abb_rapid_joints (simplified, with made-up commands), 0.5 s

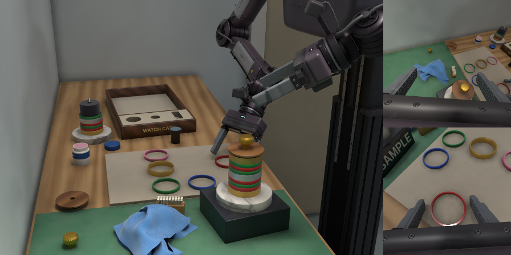R joints 16 34 -90 109 42 -47 -150, 353 11 34, 66 30 -69, 42 -91 0, 82. L joints -20 47 43 122 -74 2 -123, 458 333 322, 67 -51 -54, -61 -79 -1, 110. Torso joints 822. Base. Camera 922 1054 587, -37 -85 -37, -91 40 0
T_ROB_R: MoveAbsJ [15.5,34.3,-90.5,108.8,41.5,-46.5,-149.5], v10, fine, tool0;
T_ROB_R: g_MoveTo 81.9;
T_ROB_L: MoveAbsJ [-19.6,46.9,43.2,122.1,-73.8,2.1,-122.8], v10, fine, tool0;
T_ROB_L: g_MoveTo 110.0;
Set_torso [822.3];
Set_base [0.0,0.0,0.0];

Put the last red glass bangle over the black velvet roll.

T_ROB_R: MoveAbsJ [15.3,34.0,-90.4,107.1,40.7,-45.4,-148.3], v20, fine, tool0;
T_ROB_R: g_MoveTo 64.9;
